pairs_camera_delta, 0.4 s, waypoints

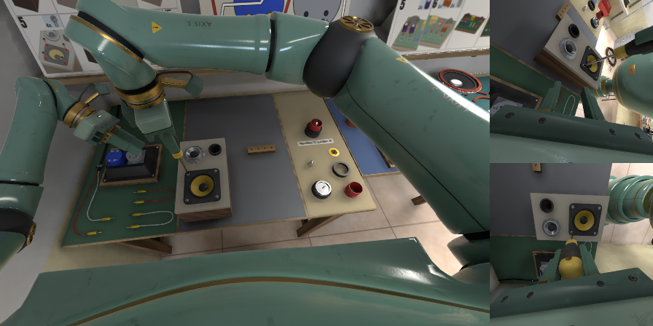R -164 -49 406, 0 51 86, 37 80 -47, 31. L -299 -44 505, 72 50 48, 27 43 -86, 40. Base. Head -5 59. Camera 598, 0 -51 -86

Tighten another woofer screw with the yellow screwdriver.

R: position x=+0 y=+2 z=+1 rotation rx=+0.0 ry=+7.9 rz=+13.1 grip=-31 | L: position x=+0 y=+0 z=+0 rotation rx=+0.1 ry=+0.0 rz=+0.0 | base forward=+0 left=+0 turn_left=+0.0
